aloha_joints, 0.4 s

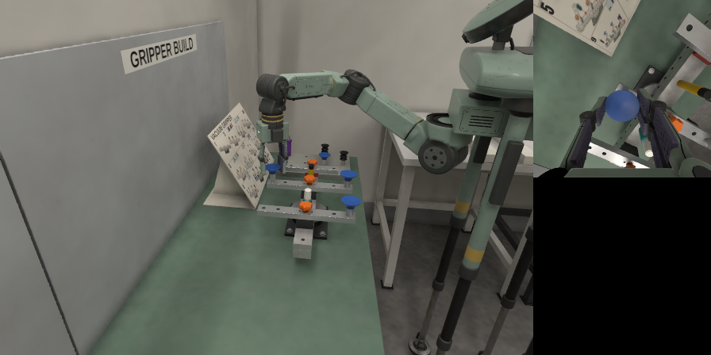R joints 28 115 -83 90 -65 96 115, 712 188 190, 0 0 -100, -76 -65 0, 47. Torso joints 612. Base. Camera 389 1102 644, 31 -84 -45, -94 -35 -1
[0.487, 2.001, -1.456, 1.569, -1.140, 1.674, 1.999, 0.39, 0.612, 0.000, 0.000, 0.000]

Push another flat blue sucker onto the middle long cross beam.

[0.490, 1.980, -1.477, 1.594, -1.158, 1.646, 2.009, 0.30, 0.611, 0.000, 0.000, 0.000]
